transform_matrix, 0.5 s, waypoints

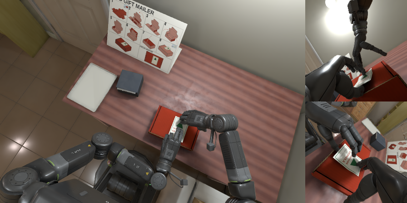R 492 -221 983, 5 -14 -99, -5 99 -14, 96, tips 15 -12 123, 21 105 124, 5 105 125, -13 107 121, -29 105 102. L 413 -169 991, 74 7 -67, -66 -6 -75, 47, tips 16 -16 123, 24 -78 126, 7 -79 125, -10 -41 62, -22 -40 56. Base. Camera 273 -99 1870, 26 12 -96, 44 -90 1
right matrix: -0.997 -0.051 0.050 0.492 -0.057 0.989 -0.138 -0.221 -0.042 -0.141 -0.989 0.983; gripper: 0.096; thumb: 0.015 -0.012 0.123; index: 0.021 0.105 0.124; middle: 0.005 0.105 0.125; ring: -0.013 0.107 0.121; little: -0.029 0.105 0.102
left matrix: 0.094 -0.663 0.743 0.413 -0.996 -0.064 0.069 -0.169 0.002 -0.746 -0.666 0.991; gripper: 0.047; thumb: 0.016 -0.016 0.123; index: 0.024 -0.078 0.126; middle: 0.007 -0.079 0.125; ring: -0.010 -0.041 0.062; little: -0.022 -0.040 0.056
base: 0.000 0.000 0.000

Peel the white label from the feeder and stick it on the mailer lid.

right matrix: -0.998 -0.036 0.047 0.491 -0.044 0.984 -0.173 -0.223 -0.040 -0.175 -0.984 0.975; thumb: 0.015 -0.012 0.124; index: 0.021 0.106 0.124; middle: 0.003 0.111 0.125
left matrix: 0.090 -0.668 0.739 0.409 -0.996 -0.061 0.066 -0.170 0.001 -0.742 -0.671 0.990; gripper: 0.074; thumb: 0.017 0.007 0.121; index: 0.024 -0.082 0.125; middle: 0.007 -0.082 0.125; ring: -0.010 -0.041 0.064; little: -0.021 -0.040 0.059
